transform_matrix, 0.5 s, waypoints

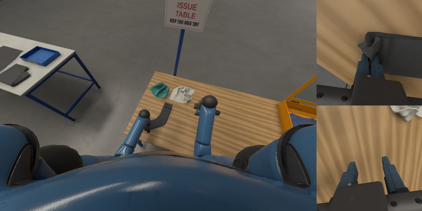R 449 -288 211, 27 -9 -96, 91 -31 28, 48. L 393 117 29, -2 11 -99, 19 -98 -11, 7. Base. Head 0 60. Camera 97 0 898, 50 0 -87, 0 -100 0
right matrix: 0.327 0.907 0.267 0.449 0.945 -0.314 -0.090 -0.288 0.002 0.282 -0.959 0.211; gripper: 0.048
left matrix: 0.982 0.190 -0.019 0.393 0.191 -0.976 0.105 0.117 0.001 -0.107 -0.994 0.029; gripper: 0.007
base: 0.000 0.000 0.000
head: 0.001 1.048

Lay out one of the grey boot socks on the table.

right matrix: 0.327 0.907 0.267 0.449 0.945 -0.314 -0.090 -0.287 0.002 0.282 -0.959 0.211
left matrix: 0.981 0.178 -0.070 0.396 0.192 -0.925 0.329 0.103 -0.006 -0.336 -0.942 0.039
head: 0.003 1.046
